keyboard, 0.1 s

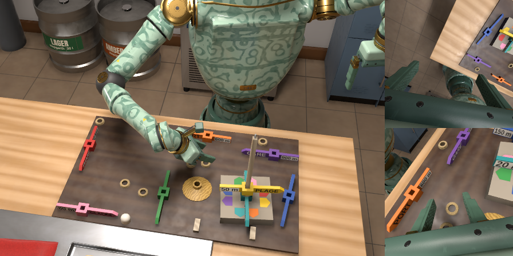R 37 1036 845, 63 71 31, 45 0 -89, 52. L 462 737 833, 0 100 0, -100 0 -9, 110. Base. Camera 1890, 0 74 68, 100 1 0

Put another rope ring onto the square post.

R> f7 l1
